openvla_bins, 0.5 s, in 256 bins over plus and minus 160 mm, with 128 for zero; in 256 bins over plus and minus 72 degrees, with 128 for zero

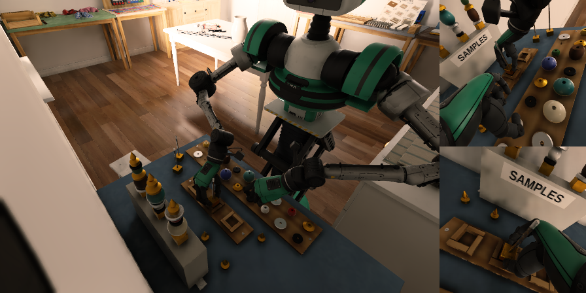R -27 186 792, 17 86 47, -76 43 -50, 24, tips 15 24 124, 23 63 125, 7 63 125, -10 43 56, -22 42 51. L 136 164 763, -6 55 83, 100 -1 8, 26, tips 16 -19 107, 17 -76 107, 6 -43 74, -10 -40 66, -21 -39 60. Base. Camera 702, 1 -76 -66

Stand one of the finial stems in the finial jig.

128 133 132 128 128 128 25 130 128 128 128 128 128 128 128 128 128 128 128 128 128 128 128 128 128 128 128 128 69 128 128 128 128 128 128 128 128 128 128 128 128 128 128 128 128 128 128
